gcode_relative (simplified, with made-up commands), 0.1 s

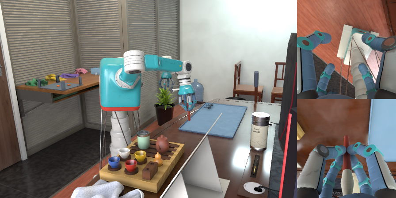R 326 -504 154, 7 -18 -98, 100 0 7, 7, tips 0 -10 122, 11 0 121, 0 10 122, -10 0 122. L 403 223 108, 0 1 -100, 86 -51 0, 68, tips 0 41 123, 41 0 123, 0 -41 123, -41 0 123. Base. Camera -110 -1718 564, 18 95 -26, 98 -19 -3

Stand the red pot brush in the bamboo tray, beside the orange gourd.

T1 G91 G1 X-15.4 Y-18.1 Z2.4 A0.5 B0.0 C-4.8 S0.0
T2 G91 G1 X0.0 Y0.0 Z0.0 A0.0 B0.0 C0.0 S68.3
